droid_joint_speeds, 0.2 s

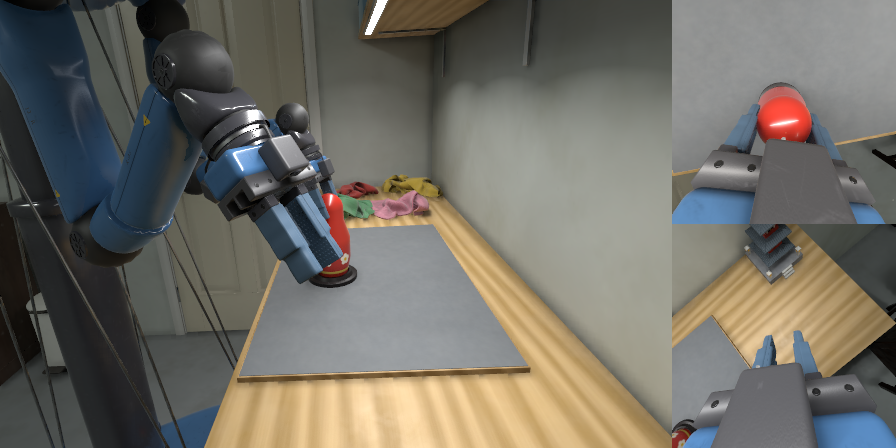R joints 30 5 133 0 -102 0, 461 -436 296, 51 -29 -81, -50 -87 0, 28. L joints -16 -4 125 1 -102 -3, 442 104 185, 31 -11 -94, -34 -94 0, 67. Torso joints 763. Base. Camera 498 -786 449, -4 95 -32, 100 3 -6

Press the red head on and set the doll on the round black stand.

[0.00, 0.00, -0.01, 0.00, 0.00, 0.00, 0.71, 0.00, -0.03, -0.06, 0.00, 0.09, 0.00, 0.40, 0.000, 0.000, 0.000, 0.00]
